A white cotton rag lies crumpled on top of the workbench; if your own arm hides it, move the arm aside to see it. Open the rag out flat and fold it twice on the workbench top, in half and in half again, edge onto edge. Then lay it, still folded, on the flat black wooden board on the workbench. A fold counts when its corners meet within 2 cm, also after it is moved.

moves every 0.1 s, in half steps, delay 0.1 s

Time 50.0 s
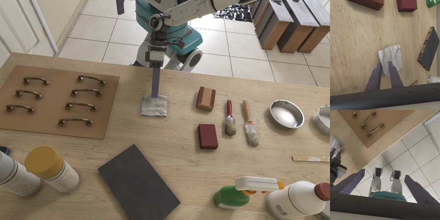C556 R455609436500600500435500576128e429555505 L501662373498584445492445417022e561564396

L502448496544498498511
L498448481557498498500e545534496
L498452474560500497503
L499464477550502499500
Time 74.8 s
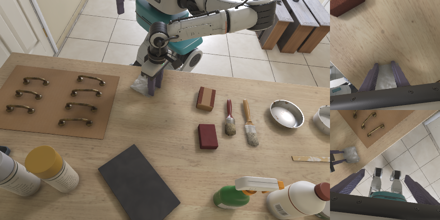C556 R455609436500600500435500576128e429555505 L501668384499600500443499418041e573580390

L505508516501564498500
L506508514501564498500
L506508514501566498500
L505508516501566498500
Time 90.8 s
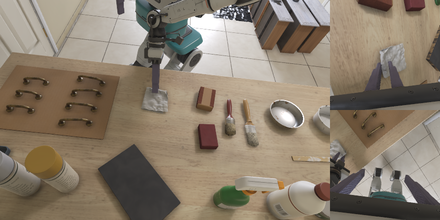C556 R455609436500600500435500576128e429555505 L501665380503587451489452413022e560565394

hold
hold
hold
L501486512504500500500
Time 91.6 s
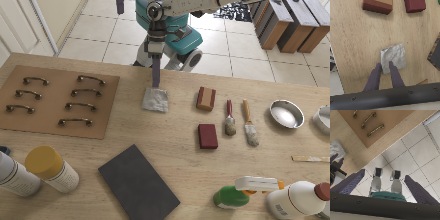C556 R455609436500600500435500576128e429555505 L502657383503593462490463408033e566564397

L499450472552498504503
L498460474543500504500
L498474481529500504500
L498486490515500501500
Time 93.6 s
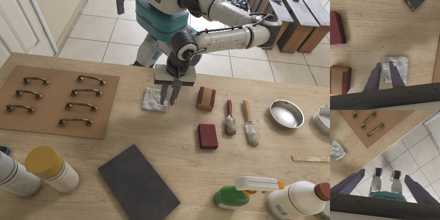C556 R455609436500600500435500576128e429555505 L512659361491600501400492498026e586596392

L503544495498510499497
L500538500500500500497
L500528500500500500495
L500514500
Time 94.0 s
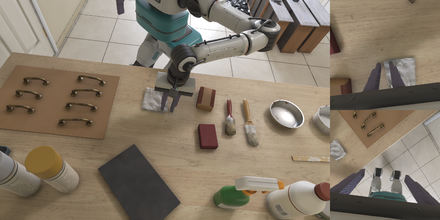C556 R455609436500600500435500576128e429555505 L513668360491600501401491507026e587600392

hold
hold
L502508501501500498495
hold
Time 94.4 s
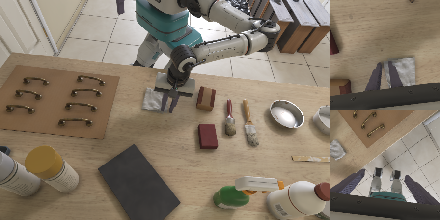C556 R455609436500600500435500576128e429555505 L513668360491600501401491508017e587600392

L504508500501498498495
hold
L504508502499500497497
hold
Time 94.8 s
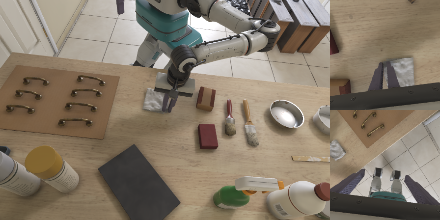C556 R455609436500600500435500576128e429555505 L513668360491600501401491507008e587600392

L504508502501500498497
hold
L503510499501500498497
hold
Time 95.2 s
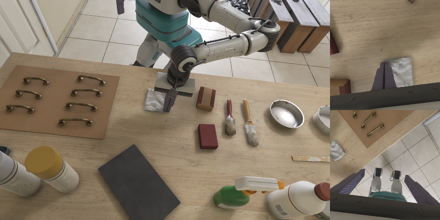C556 R455609436500600500435500576128e429555505 L513668360491600501401491508002e587600392

hold
L504510502501500498504
hold
hold
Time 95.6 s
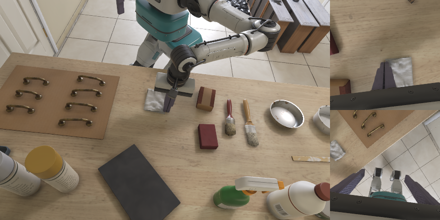C556 R455609436500600500435500576128e429555505 L513668360491600501401491508002e587600392

hold
hold
L502498501499500493500
L499488502500500487500
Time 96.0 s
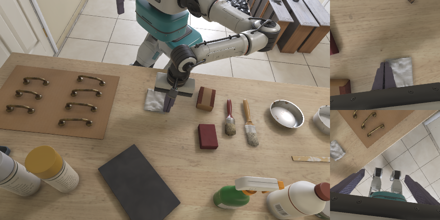C556 R455609436500600500435500576128e429555505 L513668360491600501401491508002e587600392

L492478503500500487500
L487472504498498490500
L487474504
L489478503
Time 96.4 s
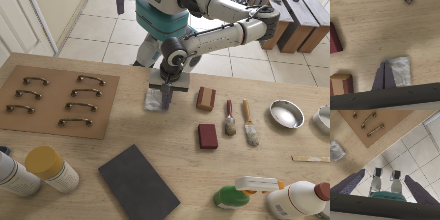C556 R455609436500600500435500576128e429555505 L511663361500600500400500507002e580589390

L493484501
L497494501
hold
hold
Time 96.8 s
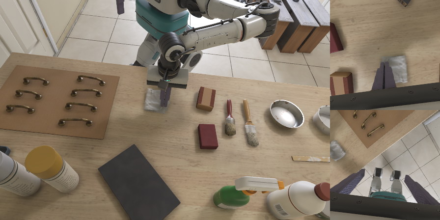C556 R455609436500600500435500576128e429555505 L510660361500600500400500507002e579586390

L490496506
L481490510
L478488511
L480490512
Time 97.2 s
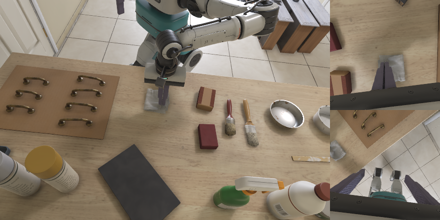C556 R455609436500600500435500576128e429555505 L507659362500600500400500507002e577584390

L489494508
L496498503
hold
hold
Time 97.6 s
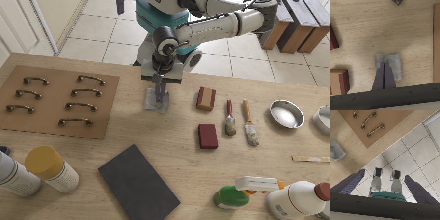C556 R455609436500600500435500576128e429555505 L505658364500600500400500507002e575582390

L505504496502500510500
L509506491502500522500
L514510489502500530500
L514512489502500535500
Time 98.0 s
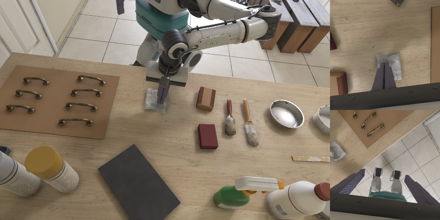C556 R455609436500600500435500576128e429555505 L506659363489599501401489507002e581589391

L512514490501502532500
L509516491502500526500e518636523
L512522495501500516500e509596525
L514526498499500511518e508566524
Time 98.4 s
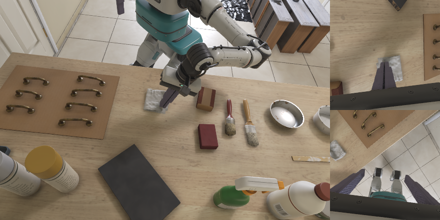C556 R455609436500600500435500576128e429555505 L509662361466594503406466507002e591622395

L510518498e505536516
hold
hold
hold
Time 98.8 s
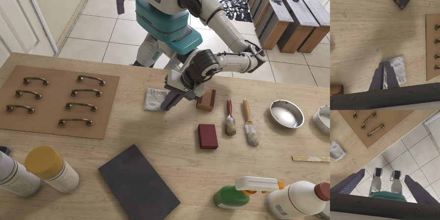C556 R455609436500600500435500576128e429555505 L510665360463593503408463507019e592631399

hold
hold
hold
L506476501502500496500
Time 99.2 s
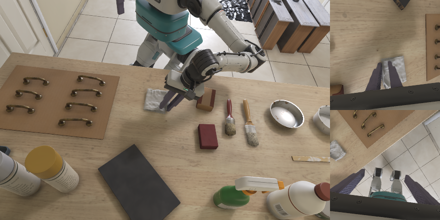C556 R455609436500600500435500576128e429555505 L510665360463593503407463507020e592631399

L514452503501494494503
L507452508503472490500
L495466513509446487505
L489476517512432486500
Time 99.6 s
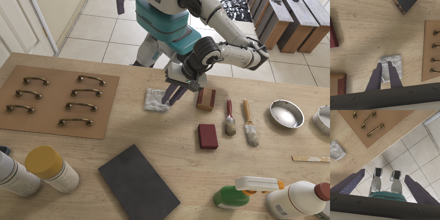C556 R455609436500600500435500576128e429555505 L512657362468595499405468492020e592626397

L485478519514426487508
L484480521514424487500
L483480520514424487500
L482482522513424489500
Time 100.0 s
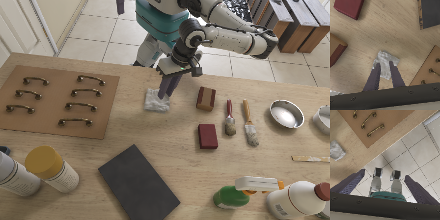C556 R455609436500600500435500576128e429555505 L509652366481598494422482440028e590609393

L482480522513424489505e465410493
L483480520514426487500e456418493
L484482519511428488500e454426497
L485484515509440491500
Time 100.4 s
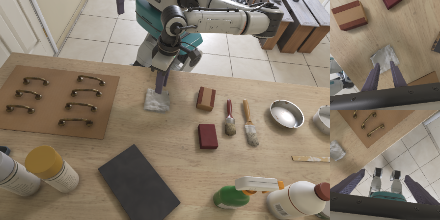C556 R455609436500600500435500576128e429555505 L505648370495600497466495406033e582588392

L492488512507458495500
L496494507504478497500
hold
hold
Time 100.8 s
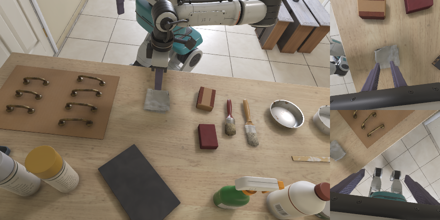C556 R455609436500600500435500576128e429554505 L503646373500600500493500400033e576579392

hold
L499516511498500499500
L501534525496500500500
L500550538490500502500
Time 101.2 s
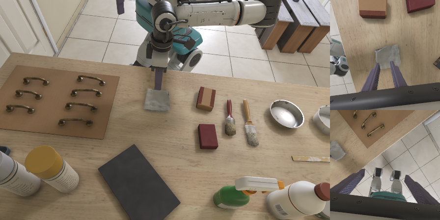C556 R455609436500600500435500576128e429554505 L503648375500600499493499400033e576579392

L502558544488500501500
L502560535493500501500
L501558521497500501500
L500548509
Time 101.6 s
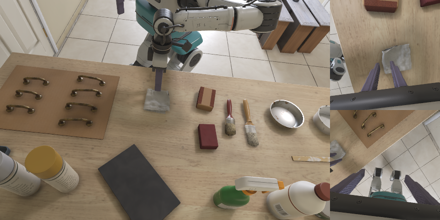C556 R455609436500600500435500576128e429554505 L504661382499600492493492401033e579583392

L501536503
L500526500
L500520500500500500495
L499510497
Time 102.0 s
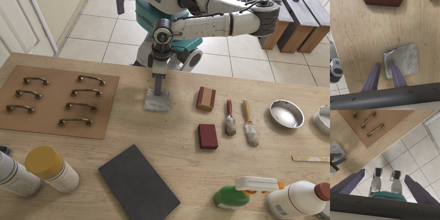C556 R455609436500600500435500576128e429554505 L504668383499600492493492401033e578585390

hold
L500508496
L500508491497500501495
hold
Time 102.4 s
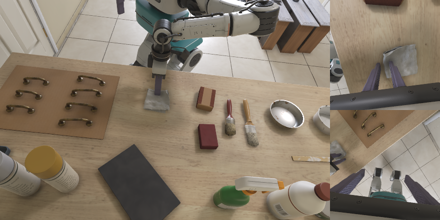C556 R455609436500600500435500576128e429554505 L504668383499600492493492401024e578585390

L499508493500500500495
hold
L502508496500500500495
hold
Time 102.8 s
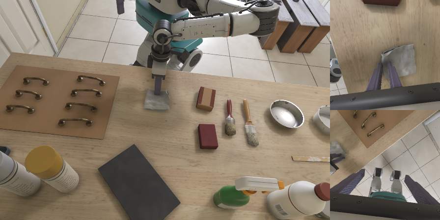C556 R455609436500600500435500576128e429554505 L504668382499600491493491401014e578585390

L503508499501500498496
hold
L502508501501500498497
hold
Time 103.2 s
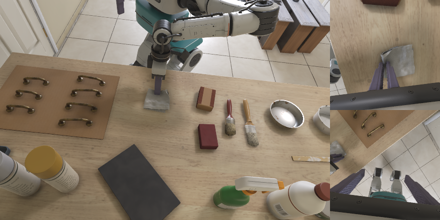C556 R455609436500600500435500576128e429554505 L503668382499600491493491401007e577585390

L503510499502500501497
L503502499504500500500
L503480495508500497500
L501456489510500498500
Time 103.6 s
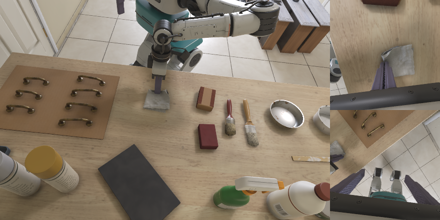C556 R455609436500600500435500576128e429555505 L504667382499600493493493401002e578585390

L499434484512500499500
L498424478510500498500
L496418469
L494418459499502502500
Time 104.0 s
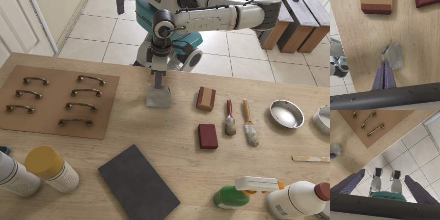C556 R455609436500600500435500576128e429555505 L503653377500600500493500400002e577581392

L487434439491510504500
L479454419483516507500e483488498
L469476407479520510500
L467490402477524510500
